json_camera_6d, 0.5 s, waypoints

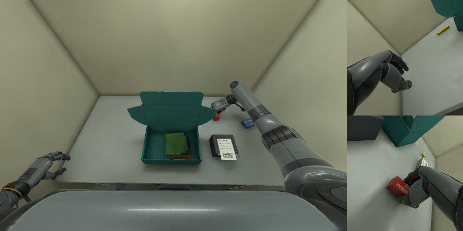R 288 -15 816, -3 44 90, -98 14 -11, 28, tips 16 24 123, 25 69 125, 6 68 125, -13 40 59. L -498 222 526, 0 26 97, 0 97 -26, 29, tips 17 -24 123, 26 -70 124, 6 -70 124, -15 -70 121. Base. Head 0 54. Camera 678, 0 -58 -81
{"right": {"position": [0.288, -0.015, 0.816], "rotation": [0.173, 0.887, -0.428, -0.984, 0.141, -0.106], "gripper": 0.028, "thumb": [0.016, 0.024, 0.123], "index": [0.025, 0.069, 0.125], "middle": [0.006, 0.068, 0.125], "ring": [-0.013, 0.040, 0.059]}, "left": {"position": [-0.498, 0.222, 0.526], "rotation": [1.000, 0.002, 0.002, -0.001, 0.966, -0.257], "gripper": 0.029, "thumb": [0.017, -0.024, 0.123], "index": [0.026, -0.070, 0.124], "middle": [0.006, -0.070, 0.124], "ring": [-0.015, -0.070, 0.121]}, "base": [0.000, 0.000, 0.000], "head": [0.001, 0.949]}

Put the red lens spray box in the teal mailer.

{"right": {"position": [0.298, -0.028, 0.774], "rotation": [0.173, 0.887, -0.428, -0.984, 0.142, -0.105], "gripper": 0.013, "thumb": [0.019, 0.043, 0.119], "index": [0.025, 0.059, 0.123], "middle": [0.006, 0.058, 0.122], "ring": [-0.013, 0.041, 0.057]}, "left": {"position": [-0.498, 0.223, 0.526], "rotation": [1.000, 0.002, 0.002, -0.001, 0.966, -0.257], "gripper": 0.030, "thumb": [0.017, -0.024, 0.123], "index": [0.026, -0.070, 0.124], "middle": [0.006, -0.070, 0.124], "ring": [-0.015, -0.070, 0.121]}, "base": [0.000, 0.000, 0.000], "head": [0.001, 0.948]}
